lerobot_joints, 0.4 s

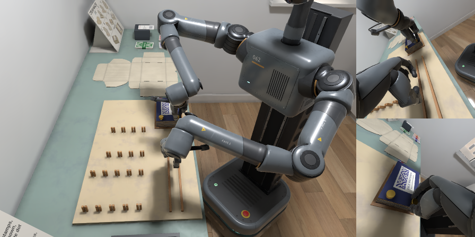R joints 82 72 -92 130 106 -101 -146, 374 -236 72, 0 0 -100, -77 -64 1, 13, tips 16 32 123, 25 62 124, 6 61 124, -13 41 64. L joints 60 32 -52 87 97 -78 -53, 538 -36 79, -2 0 -100, 36 93 -1, 12, tips 17 -26 107, 26 -67 109, 6 -44 74, -13 -40 67. Torso joints 558. Base. Camera 924 459 814, -48 -59 -65, -80 60 3
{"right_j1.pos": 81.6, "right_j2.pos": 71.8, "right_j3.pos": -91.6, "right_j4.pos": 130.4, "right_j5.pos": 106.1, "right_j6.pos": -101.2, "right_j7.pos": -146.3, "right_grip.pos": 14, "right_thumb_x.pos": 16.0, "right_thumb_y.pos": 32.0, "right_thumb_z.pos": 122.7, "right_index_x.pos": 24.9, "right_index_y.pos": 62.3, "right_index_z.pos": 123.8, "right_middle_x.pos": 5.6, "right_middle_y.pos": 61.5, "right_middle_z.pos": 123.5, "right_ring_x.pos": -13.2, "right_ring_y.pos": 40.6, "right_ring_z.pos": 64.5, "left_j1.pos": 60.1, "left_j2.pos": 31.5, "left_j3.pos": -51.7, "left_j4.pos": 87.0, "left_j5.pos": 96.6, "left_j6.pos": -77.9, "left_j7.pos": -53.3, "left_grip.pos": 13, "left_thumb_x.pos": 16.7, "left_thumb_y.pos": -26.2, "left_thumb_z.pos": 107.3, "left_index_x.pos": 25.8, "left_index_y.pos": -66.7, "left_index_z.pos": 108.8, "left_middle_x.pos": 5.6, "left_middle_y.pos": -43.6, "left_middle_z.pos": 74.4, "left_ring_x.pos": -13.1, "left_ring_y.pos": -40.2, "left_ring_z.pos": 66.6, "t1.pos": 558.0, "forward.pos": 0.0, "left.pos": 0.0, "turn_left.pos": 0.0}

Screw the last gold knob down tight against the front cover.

{"right_j1.pos": 79.0, "right_j2.pos": 80.2, "right_j3.pos": -88.6, "right_j4.pos": 122.4, "right_j5.pos": 124.7, "right_j6.pos": -87.1, "right_j7.pos": -118.0, "right_grip.pos": 0, "right_thumb_x.pos": 18.3, "right_thumb_y.pos": 43.0, "right_thumb_z.pos": 119.2, "right_index_x.pos": 24.9, "right_index_y.pos": 56.4, "right_index_z.pos": 122.6, "right_middle_x.pos": 5.6, "right_middle_y.pos": 57.4, "right_middle_z.pos": 122.3, "right_ring_x.pos": -13.2, "right_ring_y.pos": 40.2, "right_ring_z.pos": 60.5, "left_j1.pos": 60.1, "left_j2.pos": 31.6, "left_j3.pos": -51.7, "left_j4.pos": 87.1, "left_j5.pos": 96.6, "left_j6.pos": -77.9, "left_j7.pos": -53.2, "left_grip.pos": 13, "left_thumb_x.pos": 16.8, "left_thumb_y.pos": -25.6, "left_thumb_z.pos": 107.3, "left_index_x.pos": 25.3, "left_index_y.pos": -66.8, "left_index_z.pos": 108.7, "left_middle_x.pos": 5.6, "left_middle_y.pos": -43.6, "left_middle_z.pos": 74.5, "left_ring_x.pos": -13.2, "left_ring_y.pos": -40.4, "left_ring_z.pos": 66.3, "t1.pos": 557.4, "forward.pos": 0.0, "left.pos": 0.0, "turn_left.pos": 0.0}
